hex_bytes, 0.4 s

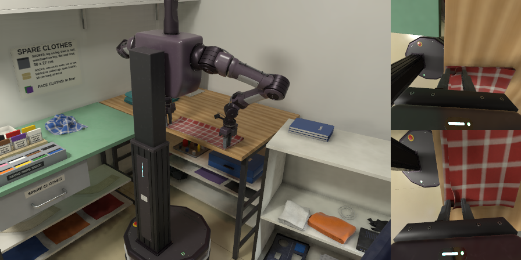R 189 843 1570, -3 100 7, 62 -4 79, 25. L -152 842 1841, 8 100 -2, 62 -4 78, 28. Base. Camera 1661, 1 43 90, 100 -2 0

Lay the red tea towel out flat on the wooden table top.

8017FC805800800800D647FF7FE806800800800D6C800800800
